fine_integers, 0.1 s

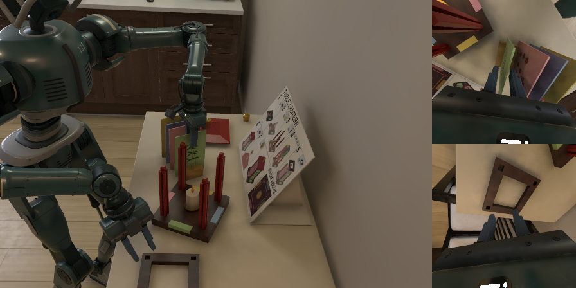R 555 -245 126, 37 6 -93, 39 89 22, 36. L 427 187 151, -3 3 -100, -83 55 4, 24. Base. Camera 981 -742 895, -37 73 -57, 88 48 5
55461,-24475,12597,6206,27026,2021,3603,42671,18675,15147,14788,-27578,-555,2418,0,0,0

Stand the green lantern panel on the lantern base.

55463,-24489,12607,6209,27024,2022,3603,42671,18771,14936,14785,-27578,-557,2418,-13,0,1
